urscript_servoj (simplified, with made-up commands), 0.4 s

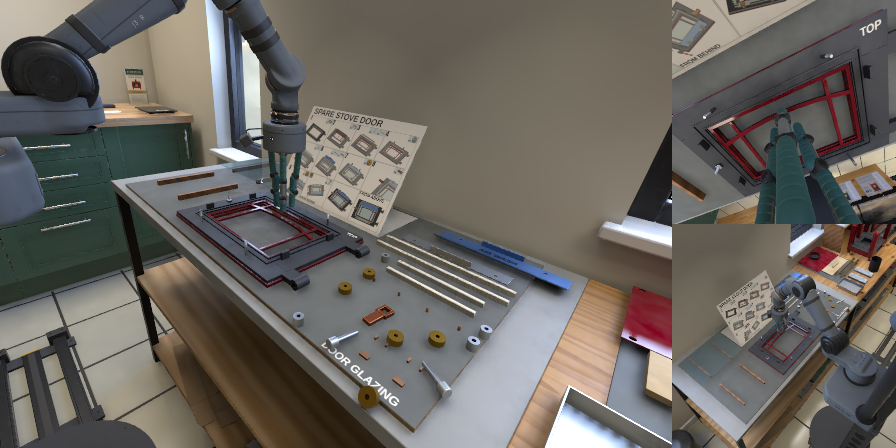R joints 0 9 44 99 -11 44 -39, 602 -67 70, -1 0 -100, 31 -95 -1, 29. Torso joints 787. Base. Camera 128 -691 385, 66 61 -43, 70 -71 7
servoj([0.0072, 0.1627, 0.7615, 1.7258, -0.1966, 0.7696, -0.6877])
rq_move(198)
set_torso([0.787])
set_base([0.000, 0.000, 0.0000])

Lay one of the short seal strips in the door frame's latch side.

servoj([0.0087, 0.2150, 0.7807, 1.5843, -0.2336, 0.9075, -0.4090])
rq_move(195)
